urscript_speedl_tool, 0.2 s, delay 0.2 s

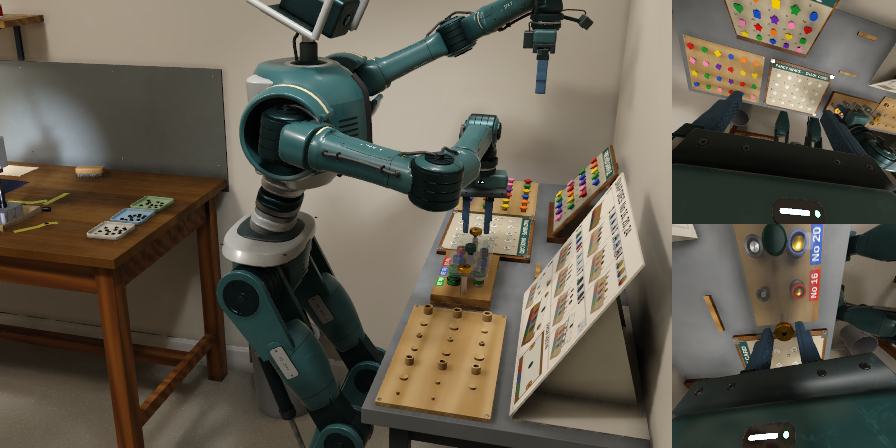R 289 573 1481, 0 100 0, -99 0 14, 32. L 455 312 1693, 0 100 0, -26 0 -97, 110. Base. Camera 655, 0 36 93, 100 1 0

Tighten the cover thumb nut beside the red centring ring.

speedl(in_tool([0.000, 0.000, 0.000, 0.01, 0.01, -2.09]), a=5) # right
rq_move(182) # right
speedl(in_tool([0.000, 0.000, 0.000, 0.00, 0.00, 0.00]), a=5) # left
rq_move(0) # left
set_base([0.000, 0.000, 0.00])
